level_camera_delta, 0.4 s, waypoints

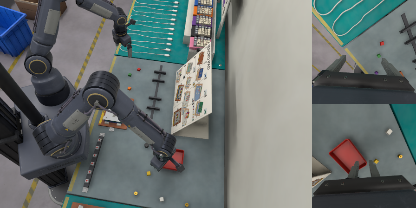R 51 1024 331, 0 100 1, -65 0 -76, 30. L -163 985 981, 1 100 0, 66 -1 -75, 110. Base. Camera 1912, 2 85 53, 100 -2 0

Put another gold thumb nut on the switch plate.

R588501375500458500500 L500500500 B500500500
